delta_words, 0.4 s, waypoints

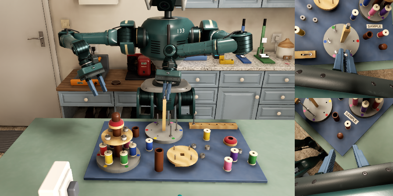R -217 453 1060, 38 88 -28, -60 0 -80, 45. L 79 479 1046, -13 87 -48, -96 1 27, 5. Base. Camera 643, 0 42 91, 100 1 0

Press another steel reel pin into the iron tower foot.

R right 0 tipaway 0 L left 53 down 63 near 40 ccw 13 close 5 B500500500
